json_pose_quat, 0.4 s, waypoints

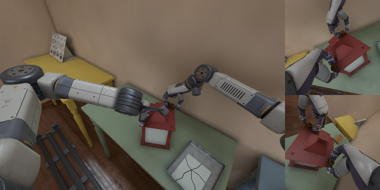R 615 56 972, 0 -1 -100, 8 100 -1, 30, tips 15 24 124, 24 69 126, 6 69 125, -10 40 66, -22 39 59. L 467 157 972, 0 -1 -100, -100 -10 0, 28, tips 15 -25 124, 24 -68 125, 7 -69 125, -10 -41 65, -21 -39 59. Base. Camera 130 31 1404, 73 28 -62, 36 -93 0
{"right": {"position": [0.615, 0.056, 0.972], "rotation": [0.002, -0.041, -0.999, 0.004], "gripper": 0.030, "thumb": [0.015, 0.024, 0.124], "index": [0.024, 0.069, 0.126], "middle": [0.006, 0.069, 0.125], "ring": [-0.010, 0.040, 0.066], "little": [-0.022, 0.039, 0.059]}, "left": {"position": [0.467, 0.157, 0.972], "rotation": [0.002, 0.740, -0.672, 0.003], "gripper": 0.028, "thumb": [0.015, -0.025, 0.124], "index": [0.024, -0.068, 0.125], "middle": [0.007, -0.069, 0.125], "ring": [-0.010, -0.041, 0.065], "little": [-0.021, -0.039, 0.059]}, "base": [0.000, 0.000, 0.000]}

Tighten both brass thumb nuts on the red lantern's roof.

{"right": {"position": [0.614, 0.056, 0.972], "rotation": [0.000, 0.255, -0.967, 0.000], "thumb": [0.014, 0.024, 0.124], "index": [0.024, 0.070, 0.126], "ring": [-0.010, 0.040, 0.065], "little": [-0.021, 0.038, 0.059]}, "left": {"position": [0.467, 0.157, 0.971], "rotation": [-0.001, 0.903, -0.429, 0.000], "index": [0.024, -0.069, 0.125], "middle": [0.007, -0.068, 0.125], "ring": [-0.010, -0.041, 0.066]}}
